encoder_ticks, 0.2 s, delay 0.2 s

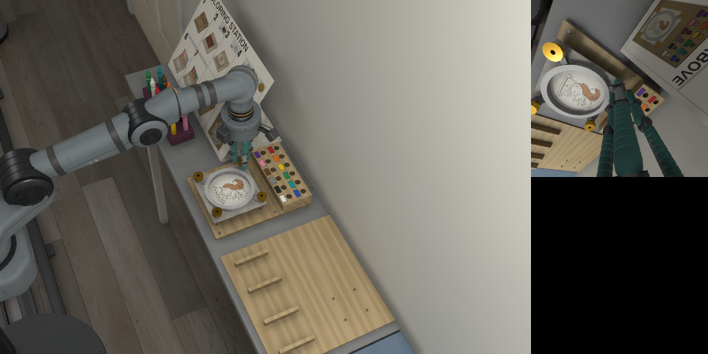R joints -27 27 71 20 -32 106 155, 725 80 918, 4 2 -100, 15 99 2, 25. Torso joints 741. Base. Camera 299 -895 2295, 27 53 -81, 91 -41 4
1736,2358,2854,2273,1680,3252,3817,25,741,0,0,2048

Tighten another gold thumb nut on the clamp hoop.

1748,2344,2864,2250,1673,3271,3940,0,741,0,0,2048
